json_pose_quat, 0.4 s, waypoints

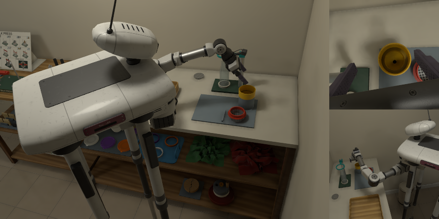R 791 130 201, 49 -31 -81, -55 -83 -1, 110. Base. Camera -76 -905 1104, 27 72 -64, 89 -44 -12
{"arm": {"position": [0.791, 0.130, 0.201], "rotation": [0.083, 0.911, -0.276, 0.295], "gripper": 0.110}, "base": [0.000, 0.000, 0.000]}

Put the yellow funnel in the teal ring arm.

{"arm": {"position": [0.793, 0.105, 0.129], "rotation": [0.086, 0.909, -0.266, 0.310]}}
